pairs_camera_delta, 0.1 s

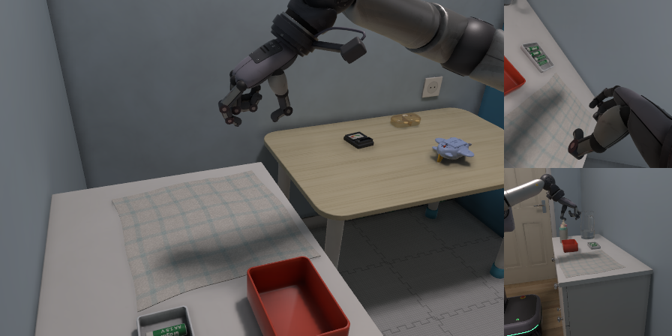R 5 -62 617, -2 82 57, -95 16 -27, 28, tips 13 11 92, 13 66 92, 5 37 63, -9 34 55. Camera 1240, 0 -87 -50

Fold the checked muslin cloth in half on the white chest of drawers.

position x=-59 y=+36 z=+20 rotation rx=+3.7 ry=-0.8 rz=+1.4 grip=-7 thumb thumb_x=+0 thumb_y=+4 thumb_z=-1 index index_x=+0 index_y=-4 index_z=-1 middle middle_x=+0 middle_y=+0 middle_z=+0 ring ring_x=+0 ring_y=+0 ring_z=+0
